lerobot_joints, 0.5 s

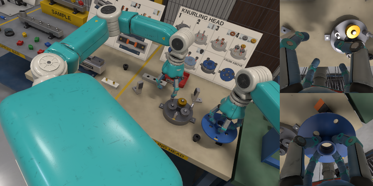R joints 96 47 -70 96 101 -96 -136, 462 -134 133, -1 -1 -100, -90 -44 1, 33, tips 0 -23 122, 24 0 123, 0 24 123, -23 0 122. L joints 94 45 -68 100 -80 96 52, 446 115 125, 1 0 -100, 92 -39 1, 47, tips 0 30 123, 52 0 123, 0 -30 123, -53 0 123. Torso joints 367. Base. Camera -79 -217 681, 52 47 -72, 76 -64 13
{"right_j1.pos": 95.9, "right_j2.pos": 47.2, "right_j3.pos": -69.5, "right_j4.pos": 96.4, "right_j5.pos": 101.4, "right_j6.pos": -95.8, "right_j7.pos": -136.0, "right_grip.pos": 26, "right_thumb_x.pos": 0.0, "right_thumb_y.pos": -22.7, "right_thumb_z.pos": 122.4, "right_index_x.pos": 23.6, "right_index_y.pos": 0.0, "right_index_z.pos": 122.6, "right_middle_x.pos": 0.0, "right_middle_y.pos": 24.0, "right_middle_z.pos": 122.6, "right_ring_x.pos": -23.0, "right_ring_y.pos": 0.0, "right_ring_z.pos": 122.5, "left_j1.pos": 94.2, "left_j2.pos": 45.4, "left_j3.pos": -67.6, "left_j4.pos": 99.9, "left_j5.pos": -80.4, "left_j6.pos": 95.6, "left_j7.pos": 51.9, "left_grip.pos": 37, "left_thumb_x.pos": 0.0, "left_thumb_y.pos": 30.0, "left_thumb_z.pos": 122.9, "left_index_x.pos": 52.0, "left_index_y.pos": 0.0, "left_index_z.pos": 123.1, "left_middle_x.pos": 0.0, "left_middle_y.pos": -30.2, "left_middle_z.pos": 123.4, "left_ring_x.pos": -52.9, "left_ring_y.pos": 0.0, "left_ring_z.pos": 123.5, "t1.pos": 367.3, "forward.pos": 0.0, "left.pos": 0.0, "turn_left.pos": 0.0}

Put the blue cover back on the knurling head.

{"right_j1.pos": 102.6, "right_j2.pos": 24.8, "right_j3.pos": -72.0, "right_j4.pos": 77.0, "right_j5.pos": 100.4, "right_j6.pos": -94.6, "right_j7.pos": -132.2, "right_grip.pos": 15, "right_thumb_x.pos": 0.0, "right_thumb_y.pos": -0.5, "right_thumb_z.pos": 111.2, "right_index_x.pos": -9.4, "right_index_y.pos": 3.0, "right_index_z.pos": 101.6, "right_middle_x.pos": 0.0, "right_middle_y.pos": -9.9, "right_middle_z.pos": 100.7, "right_ring_x.pos": 9.9, "right_ring_y.pos": 3.0, "right_ring_z.pos": 101.5, "left_j1.pos": 89.2, "left_j2.pos": 66.3, "left_j3.pos": -67.5, "left_j4.pos": 105.9, "left_j5.pos": -77.9, "left_j6.pos": 94.8, "left_j7.pos": 71.1, "left_grip.pos": 37, "left_thumb_x.pos": 0.0, "left_thumb_y.pos": 29.9, "left_thumb_z.pos": 122.9, "left_index_x.pos": 29.8, "left_index_y.pos": 0.0, "left_index_z.pos": 123.0, "left_middle_x.pos": 0.0, "left_middle_y.pos": -30.0, "left_middle_z.pos": 123.4, "left_ring_x.pos": -31.6, "left_ring_y.pos": 0.0, "left_ring_z.pos": 123.4, "t1.pos": 368.4, "forward.pos": 0.2, "left.pos": 0.0, "turn_left.pos": 0.0}
